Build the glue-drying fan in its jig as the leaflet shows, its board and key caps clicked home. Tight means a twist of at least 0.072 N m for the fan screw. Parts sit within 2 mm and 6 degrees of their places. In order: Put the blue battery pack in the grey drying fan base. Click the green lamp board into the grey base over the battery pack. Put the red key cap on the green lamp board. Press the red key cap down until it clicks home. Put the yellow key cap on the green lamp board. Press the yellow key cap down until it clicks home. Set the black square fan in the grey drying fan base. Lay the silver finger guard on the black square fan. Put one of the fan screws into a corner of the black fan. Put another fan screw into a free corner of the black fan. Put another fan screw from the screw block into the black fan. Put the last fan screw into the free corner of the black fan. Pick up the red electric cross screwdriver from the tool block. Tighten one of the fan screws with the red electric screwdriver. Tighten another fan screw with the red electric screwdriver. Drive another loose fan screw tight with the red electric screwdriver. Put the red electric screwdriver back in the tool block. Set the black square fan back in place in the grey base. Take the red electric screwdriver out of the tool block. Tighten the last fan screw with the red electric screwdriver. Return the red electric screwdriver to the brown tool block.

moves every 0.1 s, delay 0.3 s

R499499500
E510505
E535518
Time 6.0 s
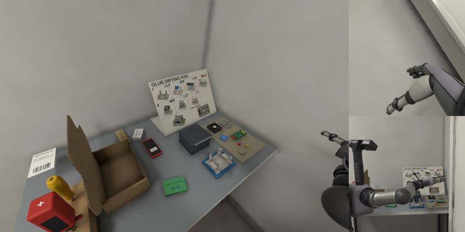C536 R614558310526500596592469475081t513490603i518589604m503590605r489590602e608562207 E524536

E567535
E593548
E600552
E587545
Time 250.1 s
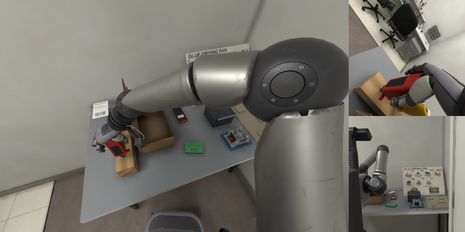C549 R453603303495599512406500466063t513502604i518577606m503577605r489578602e534524281 E502550

Rt500505500i500496500m500495500r500495500
Rt500505500i500496500m500495500r500495500
Rt500505500i500496500m500495500r500495500
Rt500505500i500496500m500495500r500495500
Rt500505500i500496500m500495500r500495500
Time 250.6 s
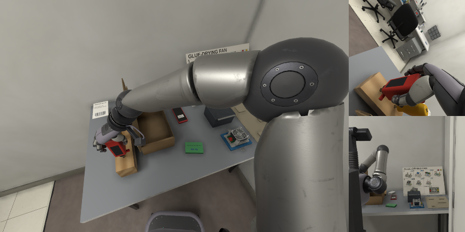C549 R453603303495599512406500466052t513507604i518572606m503571605r489572602e534524281 E502550

Rt500504500i500495500m500495500r500495500
Rt500504500i500495500m500495500r500495500
Rt500499500i500495500m500499500r500495500
Ri500494500r500500501
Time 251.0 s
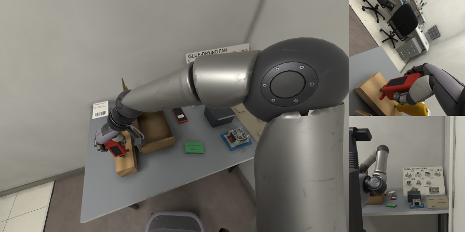C549 R453603303495599512406500466041t513512604i518567606m503565605r490565602e534524281 E502550

Rt500501500i500499500m500499500r501500500
Rt501513498i500495499m500496499r500498500
Rt502524495i499490497m500493498r500496499
Rt502530492i499485496m500491497r500495499
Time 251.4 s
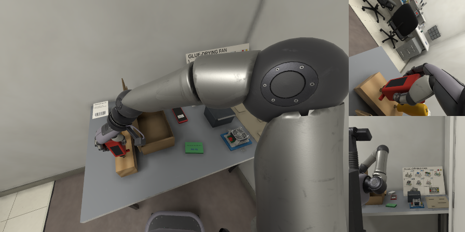C549 R453603303495599512406500466041t513510605i518563606m503564606r490563603e534524281 E502550

hold
Rt501529492i500483496m501490497
hold
hold
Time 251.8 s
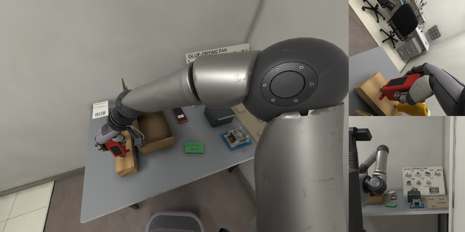C549 R453603303495599512406500466037t513514604i517563605m503563605r490562602e534524281 E502550

Ri500484496m500491498
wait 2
R500494500
R500489500
R499482500
R499477499
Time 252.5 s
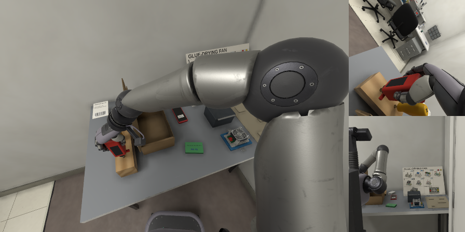C549 R453603303495599512406500466036t513514604i518562605m503562605r490562602e534524281 E502550

R500471499
R500468499
R500466499
R500464499
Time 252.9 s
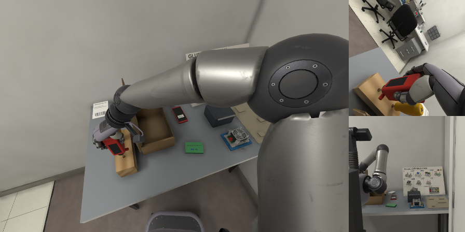C549 R452598303495599512406500466036t513514604i518562605m503562605r490562602e535521278 E502550

R500460499
R500455499
R500447499
R501440500
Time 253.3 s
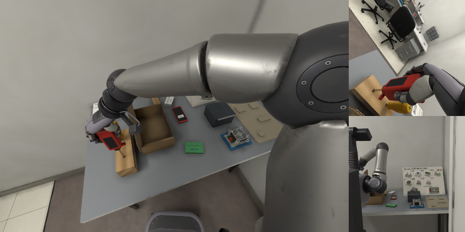C549 R453586303495599512406500466036t513514604i518562605m503562605r490562602e537518274 E502550

R507435501500501500500e502489481
R515436504500502500500
R528442507500503500500
R539448510500503500500
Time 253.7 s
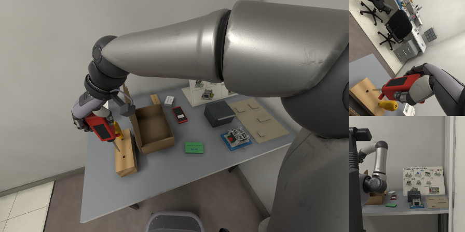C549 R453569303495599512406500466036t513514604i518562605m503562605r490562602e538515268 E502550

R547453513500504500500
R550456514500504499500
R551457514500504499500t500529491
R551459514500504499500
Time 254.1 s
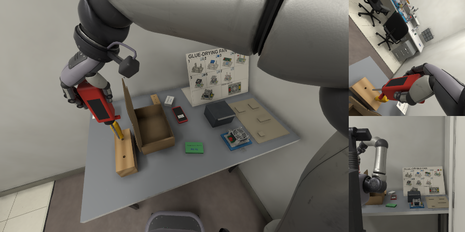C549 R463549306496599512405500469036t513514604i518562605m503562605r490562602e544512264 E502550

R552462515500505500500
R554468515500505500500
R557484516500505500500
R558502516500504499500
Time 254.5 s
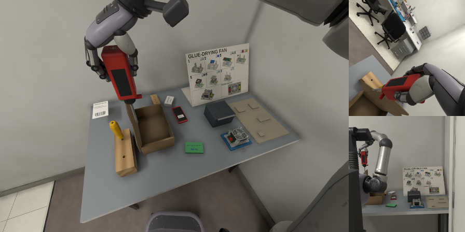C549 R480535311497599512404500474036t513514604i518563605m503562605r490562602e552512263 E502550

R558518516500504499500
R556528516500504499500
R555532516500505500500
R554534515500505500500
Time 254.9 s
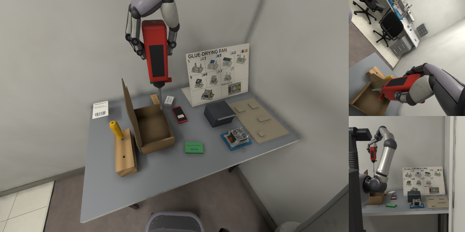C549 R499531317497599513402500479036t513514604i518563605m503562605r490562602e562514262 E502550

R553534515500504499500
R553534515500504499500
R553534515500504499500
R554534515500504500500
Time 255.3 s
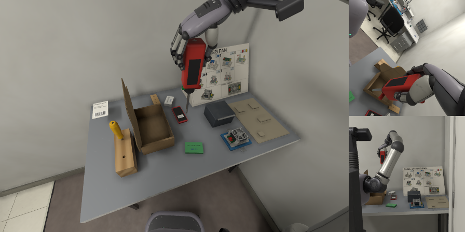C549 R518542323498599512401500485036t513514604i518563605m503562605r490562602e575519260 E502550

R554534515500504499500
R554534515500504499500
R553533515500505499500
R553533514500505500500
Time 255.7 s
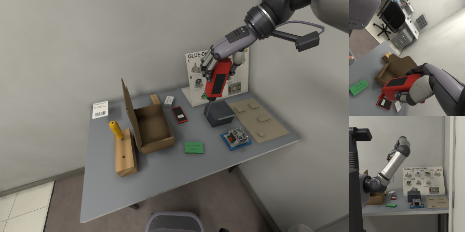C549 R537555328498599512401500489036t513514604i518563605m503562605r490562602e584525260 E502550

R553533514500504500500
R554534515500504499500
R553534515500504499500
R552533515500504499500
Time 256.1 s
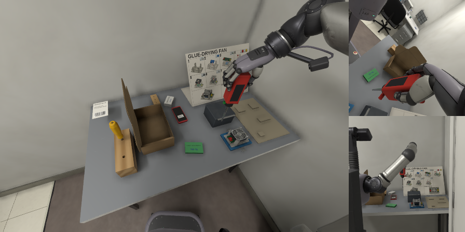C549 R555566334499599512400500495036t513514604i518563605m503562605r490562602e591532261 E502550

R547530513500504499500
R540527511501504499500
R527524507
R515520503
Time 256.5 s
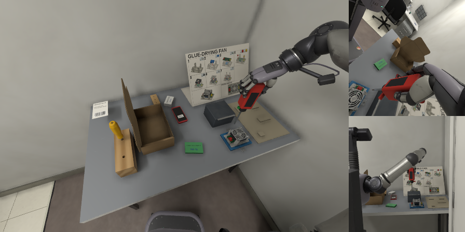C549 R574578339500599512400500499036t513514604i518563605m503562605r490562602e594539265 E502550

R505513500
hold
R499500499t499529492m501490497r501495499
hold
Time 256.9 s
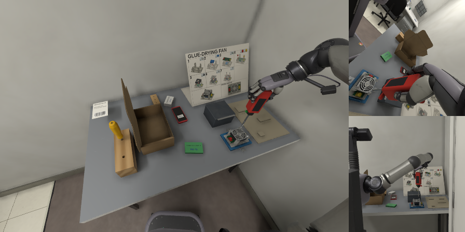C549 R583587342501599512400501502036t513514604i518563605m503562605r490562602e596543266 E502550

hold
hold
hold
R498498499
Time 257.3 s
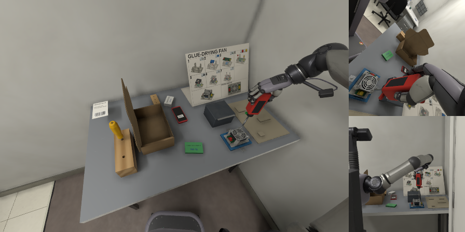C549 R583588342501599513400501502036t512513604i518562605m504562605r490562602e596543266 E502550

R497497498
Rt502529492i499485497r500495499
hold
hold
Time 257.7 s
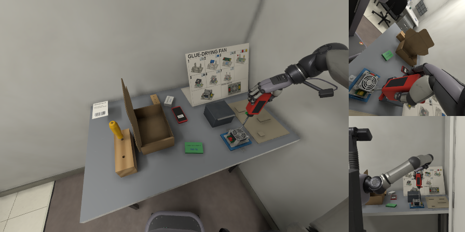C549 R583588342501599513400501502036t512513604i518562605m504562605r490562602e596543266 E502550

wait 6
R499498500
R499499502
R499501503
R499502502
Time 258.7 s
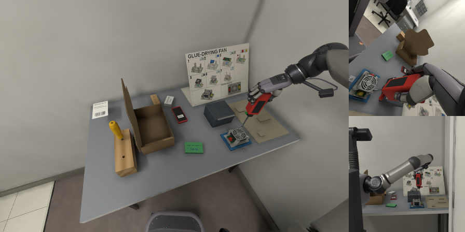C549 R583588342501599513400501502036t512513604i518562605m504562605r490562602e596543266 E502550

R499503500
R499504499
R499503499t503530492m500491497
hold
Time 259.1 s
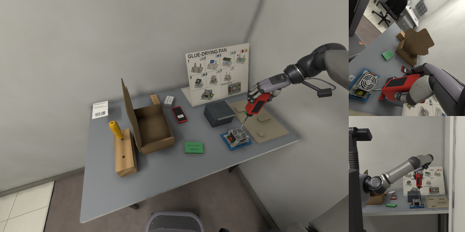C549 R583589343501599513400501502036t512513604i518562605m504562605r490562602e596543267 E502550

R498500499
hold
R499498499
hold
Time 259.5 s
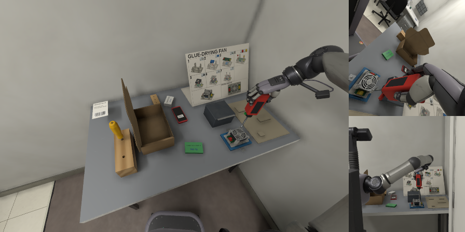C549 R583590343501599513400501502036t513514605i518562606m504562605r490562602e596543267 E502550

hold
hold
hold
hold
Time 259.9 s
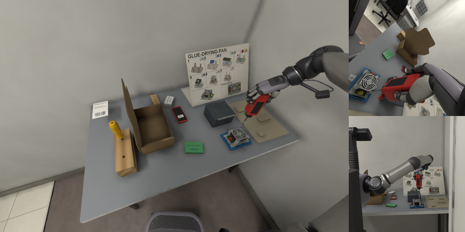C549 R583590343501599513400501502036t513514605i518562606m504562605r490562602e596543267 E502550

R499501499
R499503499
R499505499500501500500
R499506499t500529491i500484496
R499506500
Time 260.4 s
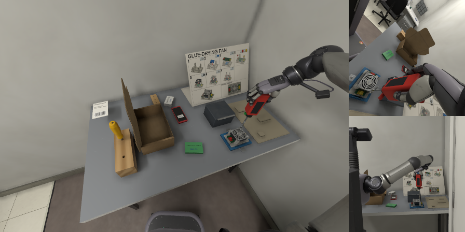C549 R583590343501599513400501502036t514514605i518562606m504562605r490562602e596543267 E502550

hold
R500506501499501500500
hold
hold
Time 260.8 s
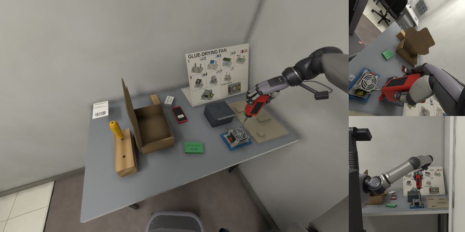C549 R583591343501599513400501503036t512513604i518562605m504562605r490562602e597544267 E502550

R500505500499501500500
hold
hold
R500505500
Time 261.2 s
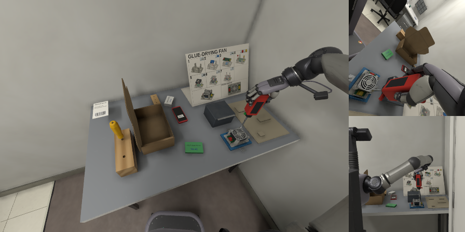C549 R583591343501599513400501504036t512513604i518562605m504562605r490562602e597544268 E502550

Rt503530492
R500505500500501500500
hold
hold
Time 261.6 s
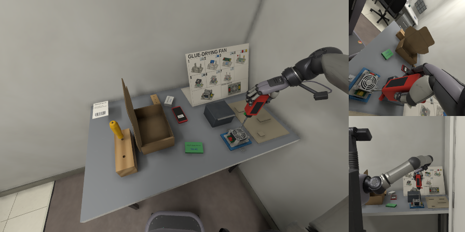C549 R583591343501599513400501504036t512513604i518562605m504562605r490562602e597544267 E502550

hold
hold
hold
R500504500499501500500
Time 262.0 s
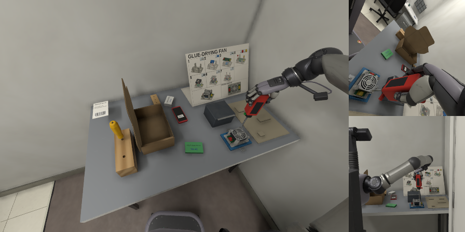C549 R583591343501599513400501505036t512513604i518562605m504562605r490562602e597544267 E502550

hold
hold
hold
R500504500500501500500
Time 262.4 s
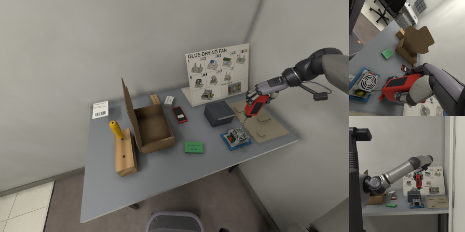C549 R583591343501599513400501506036t512513604i518562605m504562605r490562602e597544267 E502550

hold
R500504500
hold
hold
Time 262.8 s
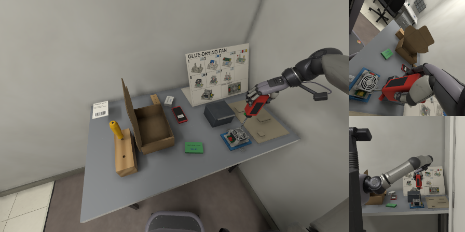C549 R583591343502599513400501506036t512513604i518562605m504562605r490562602e597543266 E502550

hold
Rt504530492i499485496
R500504500499501500500
hold
